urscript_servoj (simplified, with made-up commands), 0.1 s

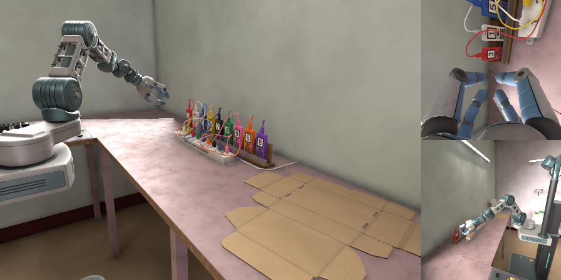R joints -45 -5 34 92 36 9 -109, 687 422 191, 80 5 -60, -47 68 -56, 34, tips 0 -27 158, 26 0 157, 0 26 157, -26 0 157. Torso joints 574. Base. Camera 77 -921 416, 54 79 -30, 83 -56 1
servoj([-0.7825, -0.0892, 0.5965, 1.6105, 0.6237, 0.1593, -1.9018])
rq_move(201)
set_thumb([0.000, -0.027, 0.158])
set_index([0.026, 0.000, 0.157])
set_middle([0.000, 0.026, 0.157])
set_ring([-0.026, 0.000, 0.157])
set_torso([0.574])
set_base([0.000, 0.000, 0.0000])

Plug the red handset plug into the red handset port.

servoj([-0.8042, -0.1063, 0.4262, 1.7019, 0.6169, 0.3276, -1.9184])
rq_move(200)
set_thumb([0.000, -0.028, 0.158])
set_middle([0.000, 0.026, 0.158])
set_base([0.000, 0.000, -0.0001])
